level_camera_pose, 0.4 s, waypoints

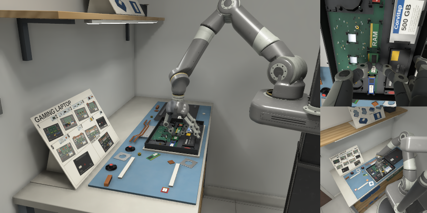R 94 540 1195, 0 100 0, 97 0 -23, 6, tips 0 -15 176, 30 111 167, 0 14 179, -30 114 166. Base. Camera 593, 1 32 95, 100 -2 0
R524635549500600500597500477006t500500500i500500500m500500500r500500500 B500500500

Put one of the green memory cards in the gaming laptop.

R524639549500600500597500477000t500507497i500504498m500487495r500503498
